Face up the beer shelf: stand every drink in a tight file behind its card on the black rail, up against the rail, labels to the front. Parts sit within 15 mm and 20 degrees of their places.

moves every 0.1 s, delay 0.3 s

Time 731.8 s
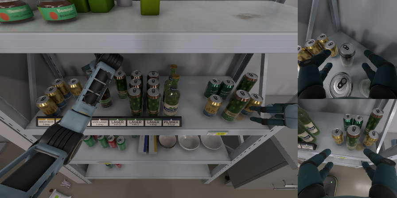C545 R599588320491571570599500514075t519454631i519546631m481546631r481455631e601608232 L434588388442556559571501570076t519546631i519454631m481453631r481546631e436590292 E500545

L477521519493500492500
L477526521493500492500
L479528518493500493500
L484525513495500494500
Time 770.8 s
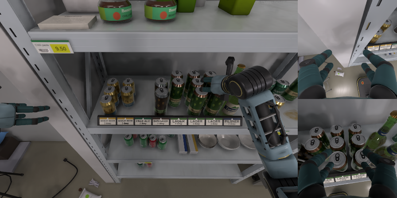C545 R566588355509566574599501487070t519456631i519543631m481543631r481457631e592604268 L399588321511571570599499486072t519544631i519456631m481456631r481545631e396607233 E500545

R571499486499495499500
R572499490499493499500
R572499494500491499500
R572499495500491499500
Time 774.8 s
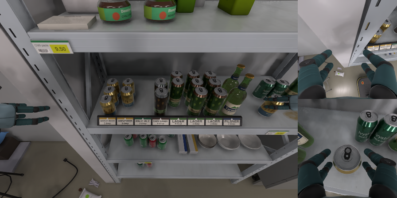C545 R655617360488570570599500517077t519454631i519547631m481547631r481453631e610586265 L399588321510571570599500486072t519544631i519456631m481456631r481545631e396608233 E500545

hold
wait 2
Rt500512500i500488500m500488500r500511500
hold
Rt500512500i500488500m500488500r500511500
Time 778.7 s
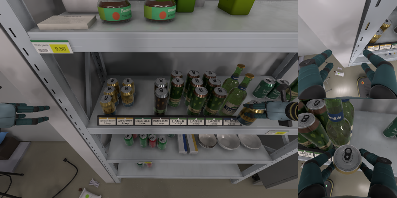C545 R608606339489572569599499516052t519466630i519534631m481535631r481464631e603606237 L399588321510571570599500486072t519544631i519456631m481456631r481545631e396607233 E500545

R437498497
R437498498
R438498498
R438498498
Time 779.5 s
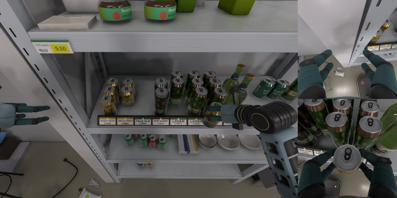C545 R566606337489572568599499516052t519466630i519534631m481535631r481464631e595612241 L399588321510571570599500486072t519544631i519456631m481456631r481545631e396607233 E500545

R438498498e472505529
R439498498e468504529
R439498498e464504528
R439498499e461502527
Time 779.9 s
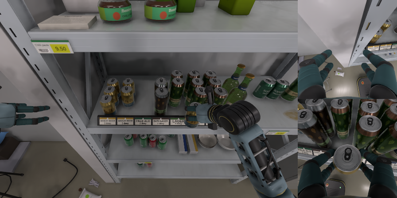C545 R545606337489572568599499516052t519466630i519534631m481535631r481464631e588614250 L399589321510571570599500486072t519544631i519456631m481456631r481545631e396607233 E500545

R438498500e459500525
R439499503e458497524
R440498506e457494523
R441498512e457491523
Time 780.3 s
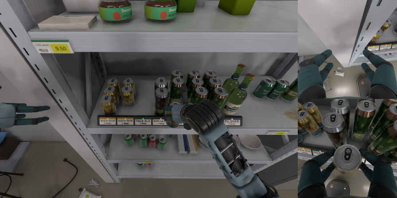C545 R527606337489572569599499516052t519466630i519534631m481535631r481464631e576615260 L399588321510571570599500486072t519544631i519456631m481456631r481545631e396607233 E500545

R443498517e457488523
R444498521e457485522
R446499524e458482521
R447498526e459478520
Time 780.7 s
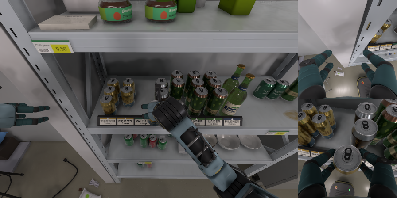C545 R503606340489572568599499516052t519466630i519534631m481535631r481464631e562614268 L399589321510571570599499486072t519544631i519456631m481456631r481545631e397607233 E500545

R449498528e460475518
R454498528e464473517
R461499526e472472517
R473501521e484477515
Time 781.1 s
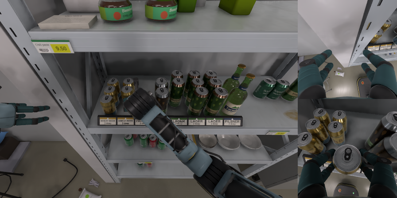C545 R485606349490572568599499516052t519466630i519534631m481535631r481464631e547608275 L400588321510571570599499486072t519544631i519456631m481456631r481545631e397607233 E500545

R485504514e493484512
R494510508e499494506
R499516502
R501520499
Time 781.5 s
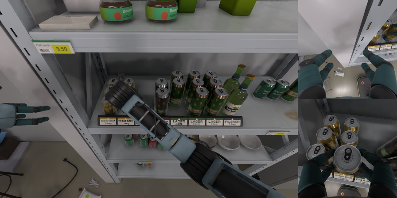C545 R472606358490572569599499516052t519466630i519534631m481535631r481464631e537599281 L400589321510571570599499486072t519544631i519456631m481456631r481545631e397608233 E500545

R502522497
R502519497
R502516497
hold
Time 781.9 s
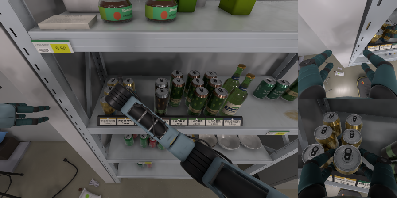C545 R470611359489572569599500517052t519466630i519534631m481535631r481464631e537598282 L400588321510571570599499486072t519544631i519456631m481456631r481545631e397607233 E500545

hold
hold
hold
Rt500512499i500481496m500480497r500519497 L497499490t499502500i500498500m500498500r500501500
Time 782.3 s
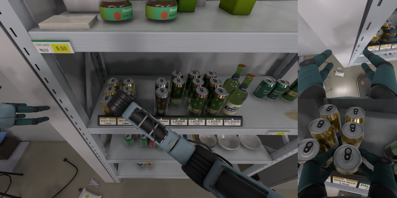C545 R470617359488572569599500517052t519466630i519534631m481535631r481464631e538600280 L400588321510571570599499486072t519544631i519456631m481456631r481545631e397607233 E500545

Rt500504499i500493499m500493499r500507499 L492499479500500501500
Rt500499500i500501500m500501500r500499500 L487499466e506502473
Rt500497500i500503500m500503500r500497500 L483499459r500501500e504498462
R501498498t500496500i500505500m500505500r500495500 L484499461e502495460
R501497498t500492500i500509500m500509500r500492500 L487499468500500500500e503496470
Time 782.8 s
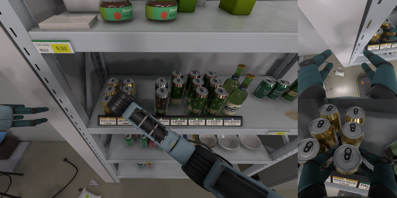C545 R470617359488572569599500517052t519465631i519534631m481535631r481464631e538600280 L399589319511571570599499486073t519545632i519455631m481455631r481545631e398608231 E500545

R501490497t499492500m500506500r500494500 L493499480
R501481496t499496501i500505500r500497500
R501465493
R502452490501500500500r500501500e496486511 L501499499
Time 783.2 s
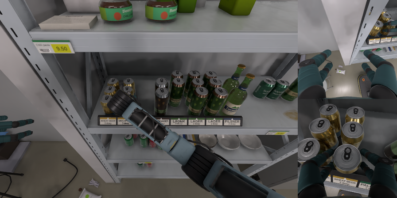C545 R470617359488572569599500517062t519460630i519539631m481540631r481459631e538600281 L393589306510571570599500486076t518546631i519454631m481454631r481545631e400608220 E500545

R503443485e501480517
R504442482502500500500e501479518
R504452483503500500500e500484513
R504466486504501501500e500491507
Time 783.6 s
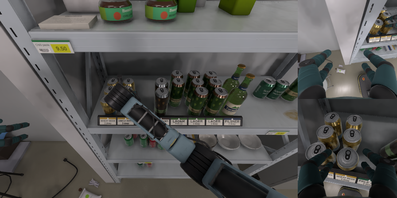C545 R470607357488572569599500517071t518456631i519544631m481543631r481456631e537598282 L392589304510571570599500486076t518546631i519454631m481454631r481545631e400608218 E500545

R503482491508501501500
R502492495512500502500
R502498497513500502500
R501500497511500502500
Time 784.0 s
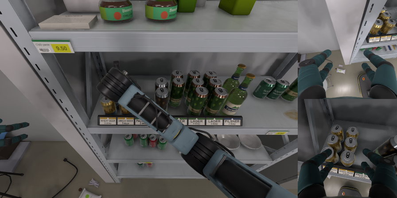C545 R471592353488570570599500517071t518456631i519544631m481543631r481456631e537593287 L392588304510571570599500486076t518546631i519454631m481454631r481545631e400607218 E500545

R501500498507500501500
R501500498
hold
hold
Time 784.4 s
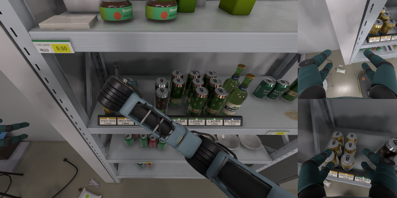C545 R471588351487559579599500517071t518456631i519544631m481543631r481456631e541596286 L392588304510571570599500486076t518546631i519454631m481454631r481545631e400607218 E500545

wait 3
R502500499 L502499499
R503500499 L503499499
hold
R503499498
hold
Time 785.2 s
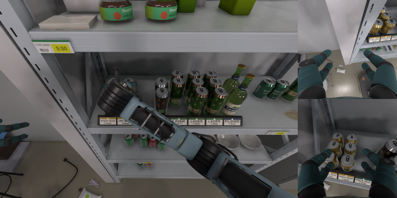C545 R471589351487557581599500517071t518456631i519544631m481543631r481456631e541596286 L392588304510571570599500486076t518546631i519454631m481454631r481545631e400607218 E500545

hold
hold
B501498500
B505489500
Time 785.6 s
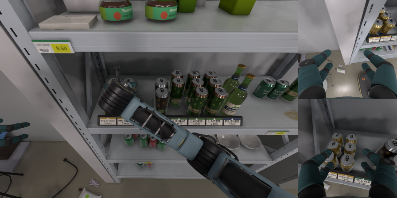C545 R472589351487557581599500517071t518456631i519544631m481543631r481456631e542597285 L392588304510571570599500486076t518546631i519454631m481454631r481545631e400607218 E500545

B511476500
B518463500
B523454500
B525449500
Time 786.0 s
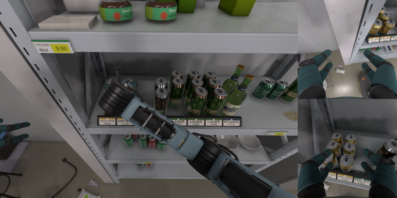C545 R473588351487557581599499517071t518456631i519544631m481543631r481456631e543597286 L393589305511571570599499486076t518546631i519454631m481454631r481545631e401608219 E500545

B525448499
L497500498 B523452499
B519461500
B513473500
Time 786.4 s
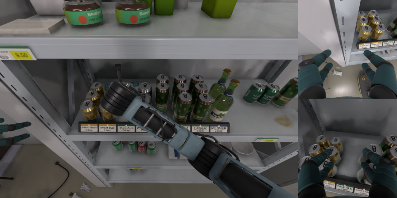C545 R473589351486557581599500517071t518456631i519544631m481543631r481456631e539597284 L393588304510571570599500486076t518546631i519454631m481454631r481545631e396607216 E500545

B506486500
hold
hold
hold
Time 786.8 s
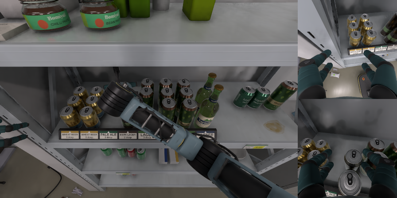C545 R471589350486557581599500517071t518456631i519544631m481543631r481456631e539596284 L391588304510571570599500486076t518546631i519454631m481454631r481546631e398607217 E500545

hold
hold
hold
hold
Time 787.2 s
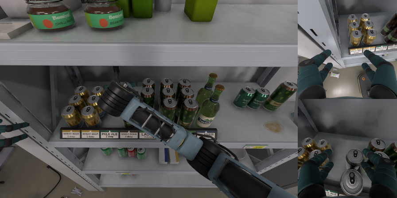C545 R472588351487557581599499517071t518456631i519544631m481543631r481456631e543597286 L392588304510571570599500486076t518546631i519454631m481454631r481546631e401608219 E500545

hold
hold
hold
hold
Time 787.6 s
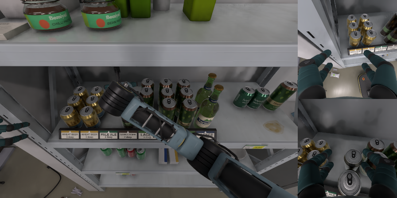C545 R472589351486557581599500517071t518456631i519544631m481543631r481456631e541597285 L392588304510571570599500486076t518546631i519454631m481454631r481546631e399607218 E500545

hold
R512499495499497500500t500498500i500502500m500502500r500498500
R523499489499493500500
R539499483498488500500m500502500
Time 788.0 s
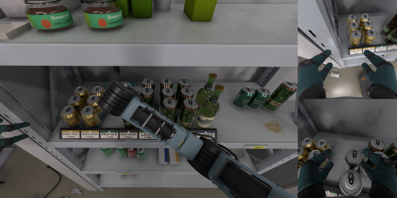C545 R472589351487557581599499517071t518456631i519544631m481543631r481456631e542597286 L392588304510571570599500486076t518546631i519454631m481454631r481546631e400607218 E500545

R552499479497484500500e553519490
R561499477496482499500e561517487
R566498476496482498500e564513483
R567498475496483498500e562510479
